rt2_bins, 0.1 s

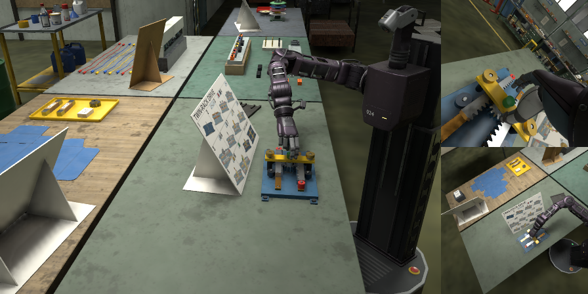R 549 -14 90, 4 6 -100, 45 89 7, 56, tips 12 6 105, 20 74 106, 5 74 106, -8 34 55, -18 33 50. Base. Camera 1407 856 739, -49 -74 -46, -83 56 -2

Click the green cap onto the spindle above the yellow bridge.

0 128 128 141 128 128 128 0 128 128 128 128 128 128 128 128 128 128 128 128 128 128 128 128 128 128
